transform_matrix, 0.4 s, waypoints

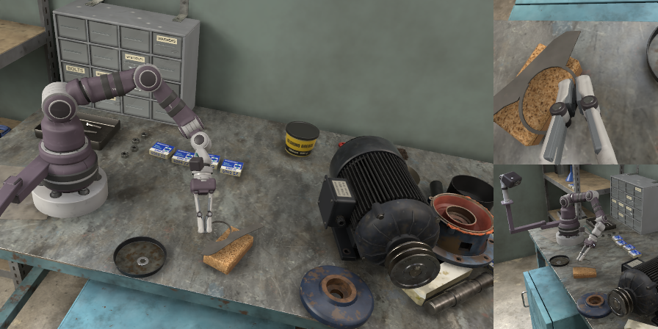R 350 -73 62, 28 -72 -64, -93 -35 -1, 2. Camera 483 -769 711, -7 83 -56, 98 17 12
matrix: 0.222 -0.935 0.277 0.350 -0.598 -0.355 -0.719 -0.073 0.770 -0.006 -0.638 0.062; gripper: 0.002

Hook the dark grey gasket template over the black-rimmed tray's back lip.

matrix: 0.159 -0.967 0.197 0.221 -0.619 -0.253 -0.743 -0.089 0.769 -0.003 -0.639 0.049; gripper: 0.000
